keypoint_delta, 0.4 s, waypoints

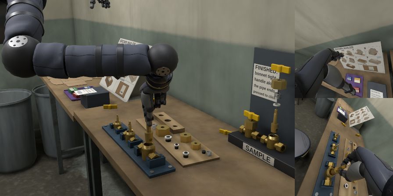R -4 317 812, 0 100 6, -18 -6 98, 0, tips 15 36 124, 16 58 125, 7 45 63, -10 43 56, -22 42 51. L -216 21 1492, 0 100 0, -48 0 -88, 96, tips 15 12 123, 21 -106 124, 4 -106 125, -13 -107 122, -28 -104 102. Base. Camera 448, -1 30 95, 100 3 0

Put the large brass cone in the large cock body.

R499531499498499505500500496t502512496i502489496m500500501r500500500l501499500 L500500500 B500500500
